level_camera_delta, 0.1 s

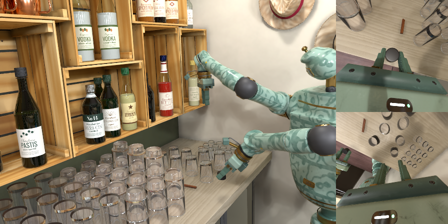R 174 269 1452, 3 100 -1, -16 1 99, 33. L 193 519 1142, -58 75 33, 49 -1 87, 33. Camera 630, -1 21 98, 100 6 0

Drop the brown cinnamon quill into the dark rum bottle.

R473549465500512499500 L499452459500485500493
